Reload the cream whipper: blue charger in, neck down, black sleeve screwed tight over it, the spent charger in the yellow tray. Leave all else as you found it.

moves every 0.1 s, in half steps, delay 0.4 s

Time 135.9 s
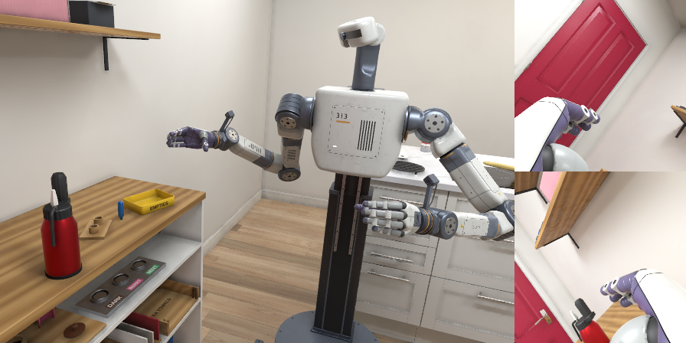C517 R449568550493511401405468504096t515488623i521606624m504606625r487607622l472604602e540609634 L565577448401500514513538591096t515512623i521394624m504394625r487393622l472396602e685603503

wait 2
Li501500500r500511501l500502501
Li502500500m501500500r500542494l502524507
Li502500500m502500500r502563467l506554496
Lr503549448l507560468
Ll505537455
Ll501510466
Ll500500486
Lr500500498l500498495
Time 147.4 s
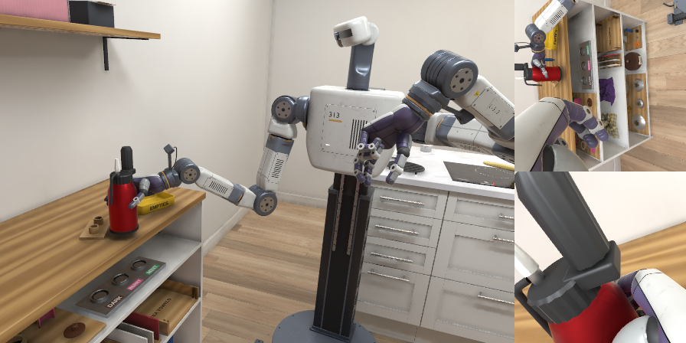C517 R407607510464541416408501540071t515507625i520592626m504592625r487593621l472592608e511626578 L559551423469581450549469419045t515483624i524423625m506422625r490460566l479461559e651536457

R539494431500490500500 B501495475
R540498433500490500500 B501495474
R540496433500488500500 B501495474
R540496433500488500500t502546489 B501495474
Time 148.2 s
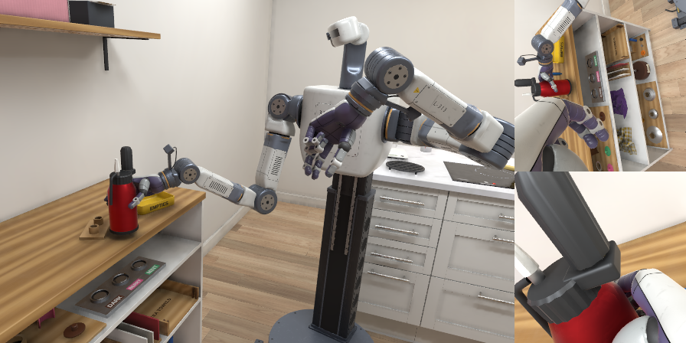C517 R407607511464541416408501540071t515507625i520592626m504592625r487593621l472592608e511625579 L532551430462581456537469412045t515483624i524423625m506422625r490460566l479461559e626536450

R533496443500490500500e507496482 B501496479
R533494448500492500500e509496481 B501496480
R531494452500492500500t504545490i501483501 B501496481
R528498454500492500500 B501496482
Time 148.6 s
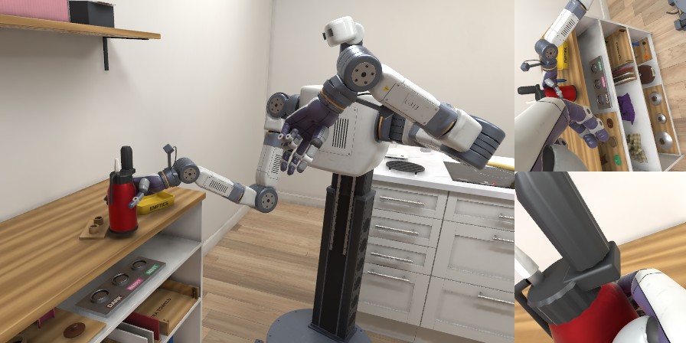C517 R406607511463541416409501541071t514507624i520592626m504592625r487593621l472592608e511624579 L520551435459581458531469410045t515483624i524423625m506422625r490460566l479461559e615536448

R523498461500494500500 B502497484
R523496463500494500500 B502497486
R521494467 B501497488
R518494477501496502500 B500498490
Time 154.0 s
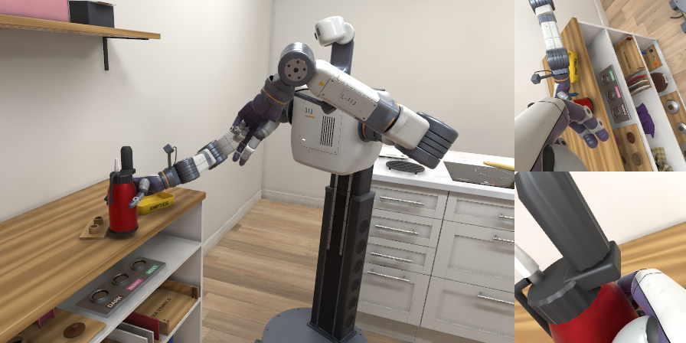C517 R407607511463541416409501541071t515507625i520592626m504592625r488593622l472592608e460595622 L496551447454581464518469407045t515483624i524423625m506422625r490460566l479461559e592536447

hold
R503496500
R505496496 B501500498
R508496491500498500500 B501499496
R509496486 B500498494
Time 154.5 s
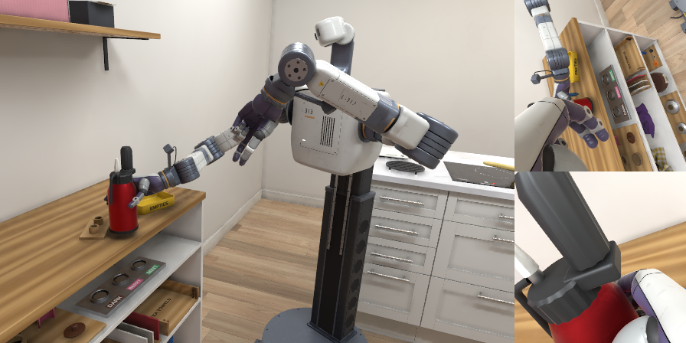C517 R406607511463541416409501541071t515507625i520592626m504592625r488593622l472592608e458593622 L496551447454581464518469407045t515483624i524423625m506422625r490460566l479461559e592536447

R512498483500496500500 B501498493
R516496478500496500500 B502498491
R519496471500494500500 B501498489
R522496466500494500500e499502476 B501497487
R524496465500494500500e500502473 B502497486
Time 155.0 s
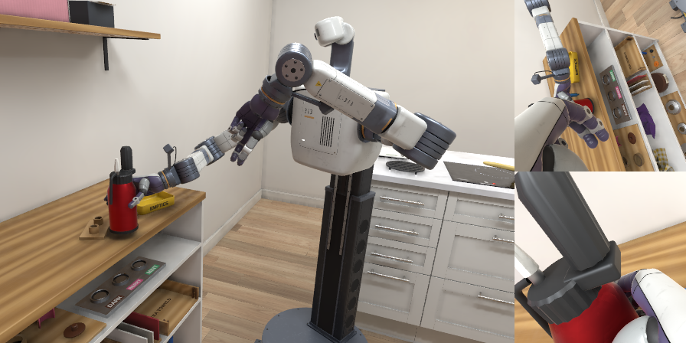C517 R406607511463541416409501541071t515507625i520592626m504592625r488593622l472592608e458593622 L494551447453581465517469406045t515483624i524423625m506422625r490460566l479461559e590536447

R526496461501494502500e501504467 B502497485
R528498457503492500500e502506466 B502496483
R531496452502492499500e503506463 B502496482
R535496449500492500500e503506460 B503495480
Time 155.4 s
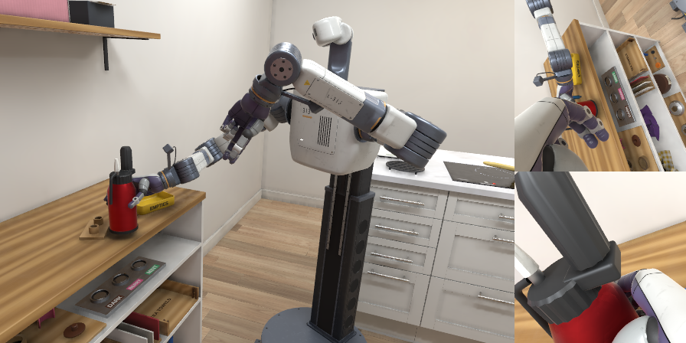C517 R407607511464541416409502540071t515507625i520592626m504592625r488593622l472592608e459595622 L488551451452581467514469406045t515483624i524423625m506422625r490460566l479461559e583536447

R536496448500492500500e503506460 B503496479
R537496445500490500500i501484501r500490501e505506459 B503495478
R539496441500490500500e505506456 B503495477
R540498440500490500500e504506455 B504495476
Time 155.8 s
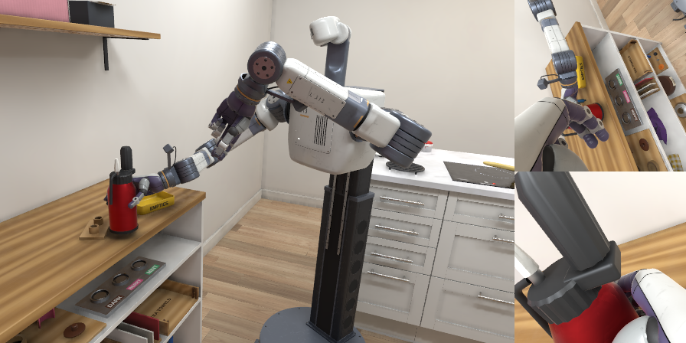C517 R407607511464541416409502540071t515507625i520592626m504592625r488593622l472592608e460596621 L480551456450581469509469405045t515483624i524423625m506422625r490460566l479461559e575536447

R542496439500490500500e504504455 B504495476
R542496436500488500500e505504454 B503494475
R545496437500488500500r500491500e507504452 B504494475
R546494438500490500500e507504452 B505495474
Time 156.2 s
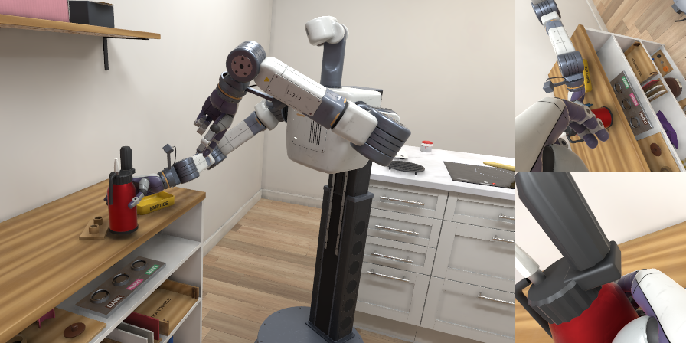C517 R407607511463541416409501541071t515507625i520592626m504592625r487593622l472592608e460597621 L470551463449581472503469405045t515483624i524423625m506422625r490460566l479461559e564536448

R545494437500490500500e506502451 B505495474
R544498435501488502500e507502452 B504495474
R545498437501488502500e507502455 B504495474
R546496438500488500500e507500455 B504495474
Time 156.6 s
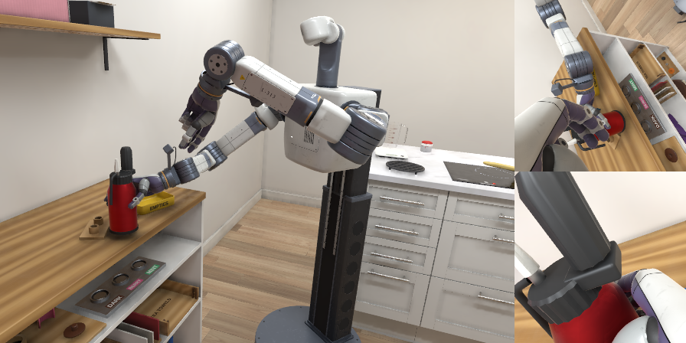C517 R407607511464541416409502540071t515507625i520592626m503592625r487593622l472592608e461598621 L459551472447581476496469405045t515483624i524423625m506422625r490460566l479461559e551536450

R545494439500490500500e507500455 B505495475
R542494439500490500500e507498455 B505495475
R542496439502490499500e508498457 B505495476
R542498442502490499500e507498460 B504496476
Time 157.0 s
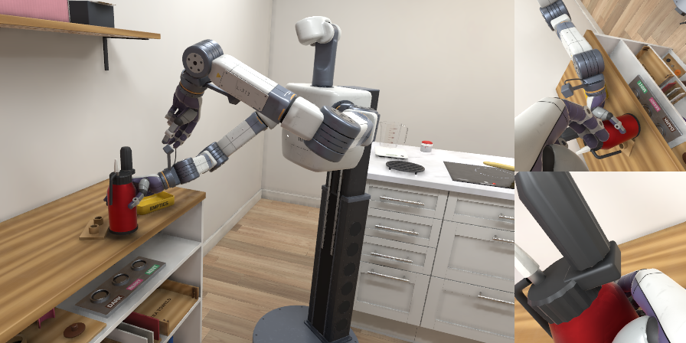C517 R407607510464541416408501540071t515507625i520592626m503592625r487593622l472592608e462599621 L450551480445581479490469405045t515483624i524423625m506422625r490460566l479461559e542536452

R542496446500490500500e509500461 B504496477
R539496449500490500500e508500464 B504496478
R539494449500490500500e507498465 B505496479
R534498452500492500500e505496466 B504497480
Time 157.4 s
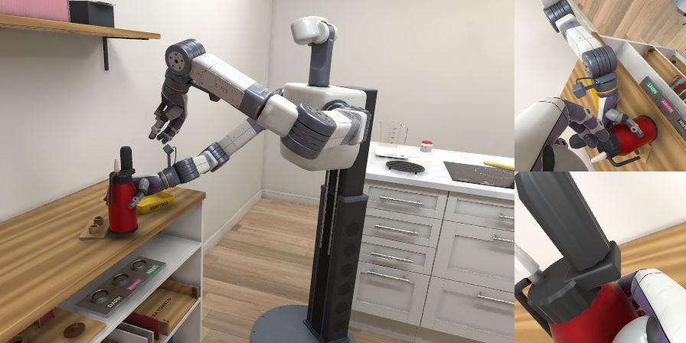C517 R406607510463541416409501541071t515507625i520592626m503592625r487593622l472592608e463599620 L440551489444581483483469406045t515483624i524423625m506422625r490460566l479461559e529536455

R532498456500492500500 B504497481
R530494460501492502500 B503497482
R530494463 B503497484
R526496468500494500500 B503498486
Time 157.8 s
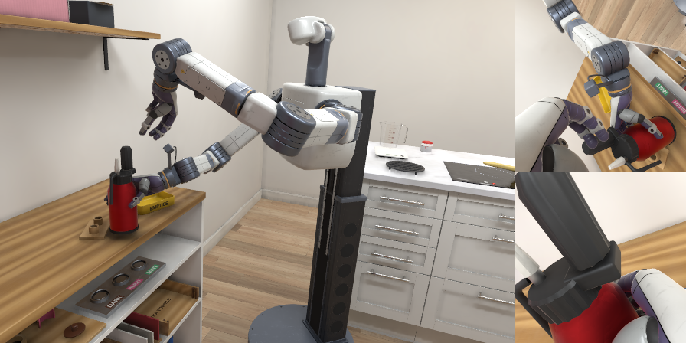C517 R407607510464541416408502540071t515507625i520592626m503592625r487593622l472592608e465599620 L431551499443581487477469408045t515483624i524423625m506422625r490460566l479461559e517536459

R523498471500494500500 B503499488
R518498474 B502499489
R519496479500496500500e499494486 B502498491
R516494485 B502498492
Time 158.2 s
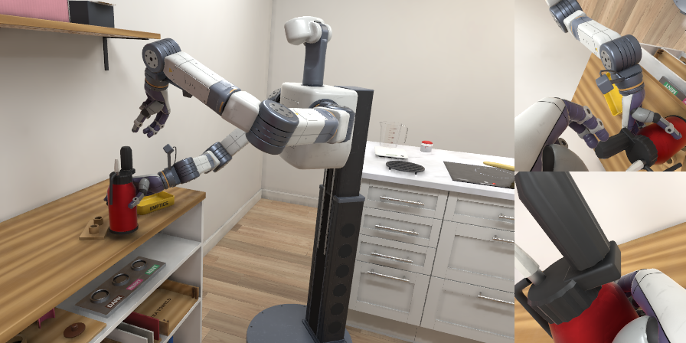C517 R407607511463541416409501540071t515507625i520592626m503592625r487593622l472592608e466599620 L425551506442581490473469409045t515483624i524423625m506422625r490460566l479461559e511536462

R512492489500498500500 B502499494
R507498492502498499500 B501500496
R505498494
hold
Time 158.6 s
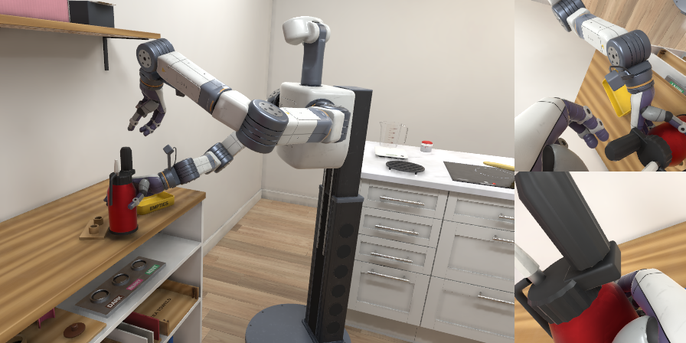C517 R407607510464541416409501540071t515507625i520592626m503592625r487593622l472592608e467598620 L421551511442581492470469410045t515483624i524423625m506422625r490460566l479461559e505536464

hold
hold
hold
hold
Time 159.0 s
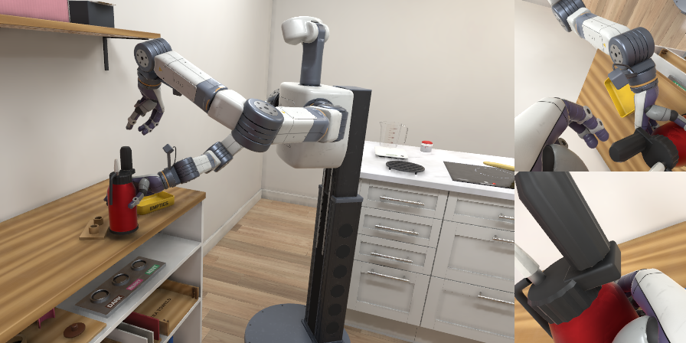C517 R407607510464541416409502540071t515507625i520592626m503592625r487593622l472592608e467598620 L420551512442581492469469410045t515483624i524423625m506422625r490460566l479461559e503536464

hold
hold
hold
R501500502 L495504506500498493500
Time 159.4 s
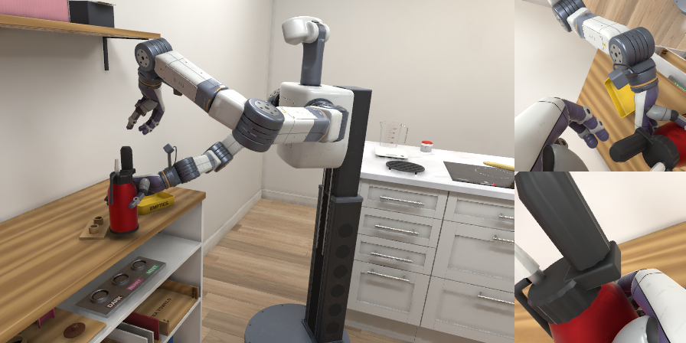C517 R407607510464541416408502540071t515507625i520592626m503592625r487593622l472592608e467598620 L420551512442581492469469410045t515483624i524423625m506422625r490460566l479461559e503536464

R503504500 L486510511497498482500
R503510500501500502500 L471520521494496465500
R503514500 L460528530490492453500
R503514500 L455532533489492448500
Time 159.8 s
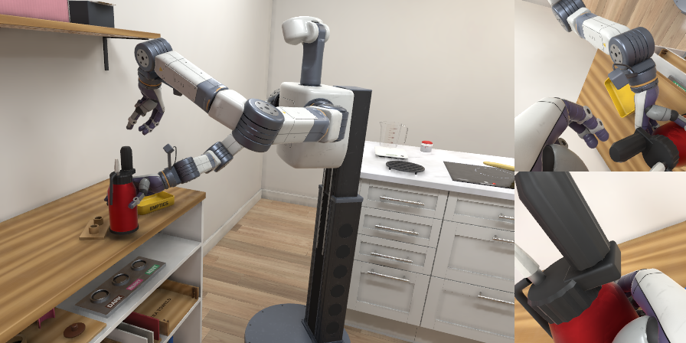C517 R407607510464541416408502540071t515507625i520592626m503592625r487593622l472592608e467598620 L420551512443582492469470410045t515483624i524423625m506422625r490460566l479461559e503536465

R503512500501500502500 L458532531490492450500
R503508500 L468524524492494459500
R503508500 L479518518493494468500
R503504500 L488510511494496482500
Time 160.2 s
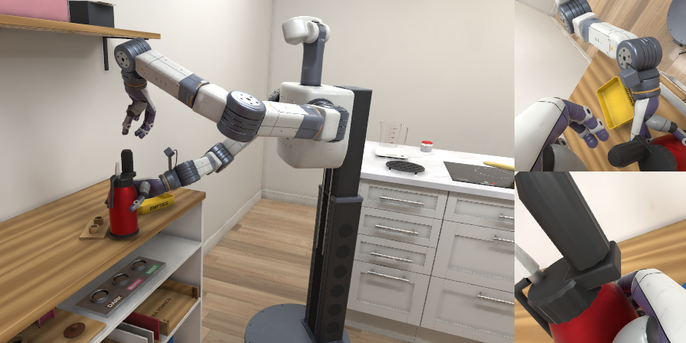C517 R407609510463541417409501540071t515507625i520592626m503592625r487593622l472592608e468599619 L415556516464592487465474410045t515483624i524423625m506422625r490460566l479461559e493533475

R503502500 L495504506497498492500
hold
hold
hold
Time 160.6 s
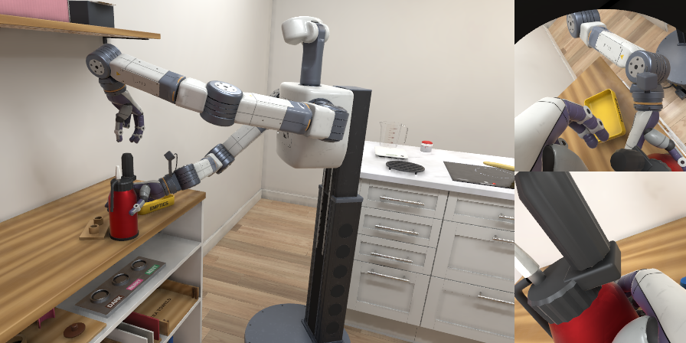C517 R407612510463541417409500540071t515507625i520592626m503592625r487593622l472592608e469600619 L410561520490598482462480410045t515483624i524423625m506422625r490460566l479461559e480529498

hold
hold
hold
L503506500
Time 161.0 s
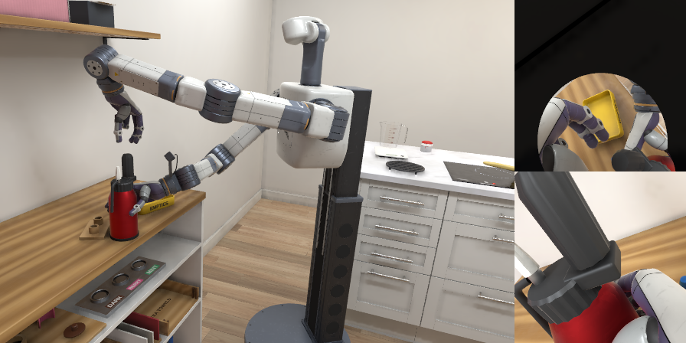C517 R407612510463541417408500540071t515507625i520593626m503593625r487593622l472592608e469600619 L409561521492598481462479410045t515483624i524423625m506422625r490460566l479461559e478529503

L503512500
L500524500
L500532500500498500500
L500538500t500493500i500503500m500503500r500500499
L501538502t500498500i500502500m500502500
L501534502t500491499i500505500m500504500r500500499l500500499
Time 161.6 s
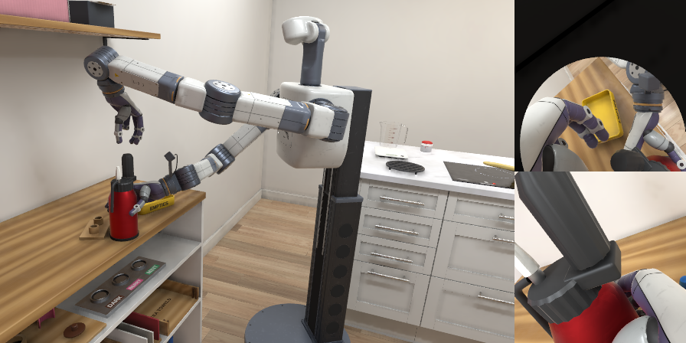C517 R407612510463541417408500540071t515507625i520593626m503593625r487593622l472592608e469600619 L410563521492598481462479410045t515483624i524423625m506422625r490460566l479461559e478529502

L503532500t500502500i500499500m500500501r500500501l501500500
L502528499i500499500r500500501l500500501
L500524500i500498500m500499500l500500501e502508493
L501520502
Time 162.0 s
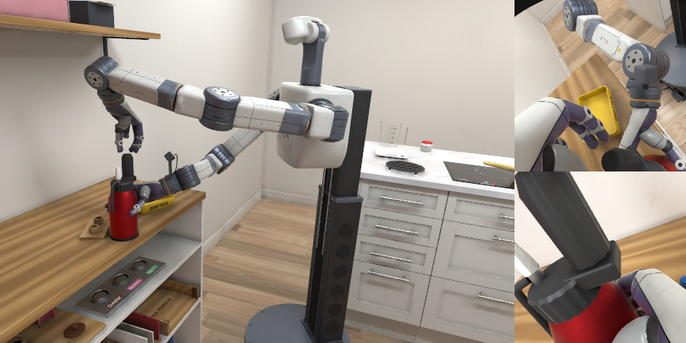C517 R407612510463541417408500540071t515507625i520593626m503593625r487593622l472592608e469600619 L409570521492598481463479410040t515480624i524425625m506425625r490460566l479461559e478535499

L501512502
hold
Rt501544490 L502500499
hold
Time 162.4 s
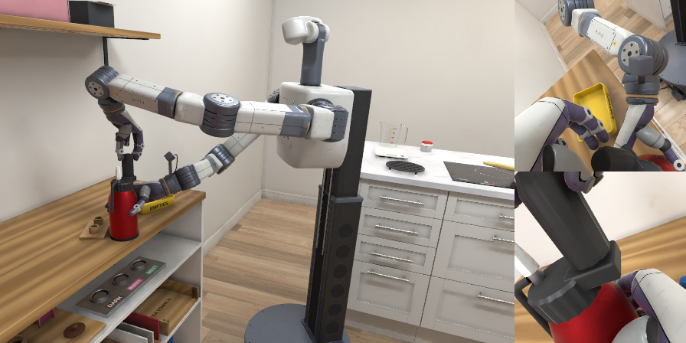C517 R407612510463541417409500540071t515507625i520593626m503593625r487593622l472592608e469600619 L409576521492598480463479410041t515481624i524425625m506425625r490460566l478461560e479537498

hold
Lt500488500i500511500m500512500
L500498500500502500500
Lt500496500i500502500m500502500r500500499
Lt501486496i499504498m500504497r500500498l500500498
